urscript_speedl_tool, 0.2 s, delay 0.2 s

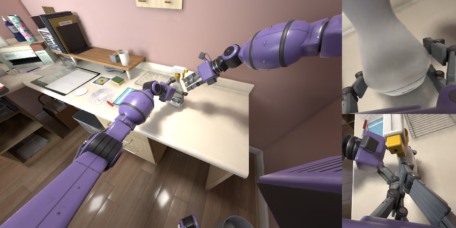R 93 370 550, -65 71 27, 67 36 66, 0. L 46 483 606, 57 59 58, 71 0 -70, 102. Camera 561, 0 75 66, 100 0 0

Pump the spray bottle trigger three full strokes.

speedl(in_tool([-0.006, 0.005, -0.004, 0.00, 0.00, 0.00]), a=5) # right
rq_move(255) # right
speedl(in_tool([0.001, -0.003, -0.001, 0.00, 0.00, 0.00]), a=5) # left
rq_move(72) # left
